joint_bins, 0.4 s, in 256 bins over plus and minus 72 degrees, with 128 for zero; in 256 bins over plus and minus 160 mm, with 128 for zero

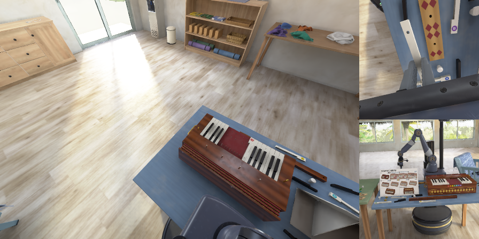R joints 87 31 100 0 48 -3, 81 -400 170, 0 -1 -100, 99 11 0, 12. Torso joints 495. Base. Camera 0 198 775, 50 38 -78, 61 -79 0

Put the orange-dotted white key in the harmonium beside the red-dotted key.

117 101 131 128 152 116 0 128 128 128 128
